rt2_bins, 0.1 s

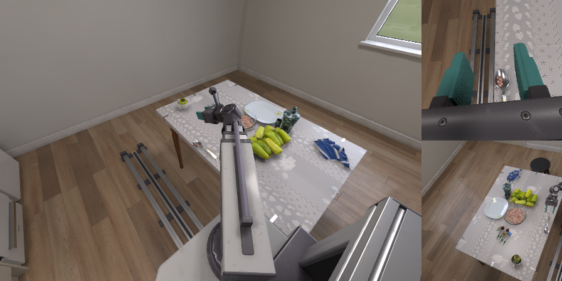R 549 -277 268, 90 10 -43, 11 -99 0, 47. Base. Camera 17 119 758, 54 -44 -72, -64 -77 0

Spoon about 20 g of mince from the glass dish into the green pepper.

0 128 128 120 128 128 128 129 128 128 128
